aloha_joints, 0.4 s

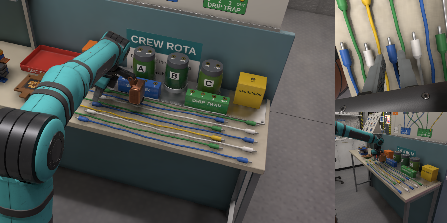R joints -17 13 94 19 72 89, 738 273 51, -6 30 -95, 98 20 0, 20. Camera -41 -331 860, 69 29 -67, 45 -89 7
[-0.289, 0.232, 1.643, 0.329, 1.250, 1.559, 0.18]

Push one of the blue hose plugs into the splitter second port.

[-0.289, 0.236, 1.653, 0.330, 1.240, 1.547, 0.18]
